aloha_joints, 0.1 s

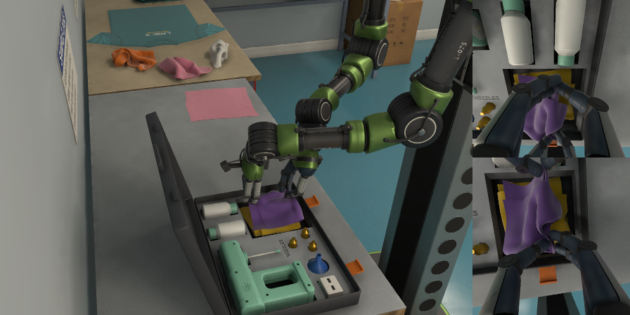R joints -42 -8 94 19 -53 114, 396 47 71, 35 -9 -93, 5 -99 12, 0, tips 0 -10 144, 12 5 148, -12 10 146. L joints -13 7 79 38 -76 92, 512 60 72, 10 3 -99, -5 -100 -3, 0, tips 0 13 143, 12 6 143, -12 -2 144. Torso joints 783. Base. Camera 757 1035 884, -18 -81 -56, -98 21 0
[-0.231, 0.122, 1.383, 0.659, -1.326, 1.608, 0.00, 0.000, 0.013, 0.143, 0.012, 0.006, 0.143, -0.012, -0.002, 0.144, -0.737, -0.139, 1.644, 0.336, -0.921, 1.984, 0.00, 0.000, -0.010, 0.144, 0.012, 0.005, 0.148, -0.012, 0.010, 0.146, 0.783, 0.000, 0.000, 0.000]

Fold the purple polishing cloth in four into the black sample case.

[-0.264, 0.137, 1.322, 0.664, -1.268, 1.606, 0.00, 0.000, 0.009, 0.141, 0.012, 0.009, 0.143, -0.012, 0.000, 0.143, -0.704, -0.160, 1.626, 0.367, -0.895, 1.927, 0.00, 0.000, -0.001, 0.140, 0.012, -0.007, 0.142, -0.012, 0.004, 0.143, 0.783, 0.000, 0.000, 0.000]
